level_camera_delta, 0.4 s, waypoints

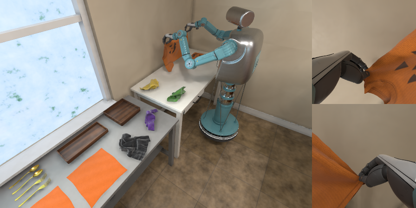R 324 592 1955, -38 88 29, -70 -48 53, 0, tips 16 45 122, 21 55 126, 4 55 125. L 71 592 1623, -38 88 29, 70 48 -53, 0, tips 19 -45 121, 22 -60 126, 4 -55 124. Base. Camera 1759, -3 65 76, 100 4 0

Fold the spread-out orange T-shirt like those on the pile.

R528526478500500500500t505532481i498474487m501487493 L528526479500500500500t502471483i497527487m501509495
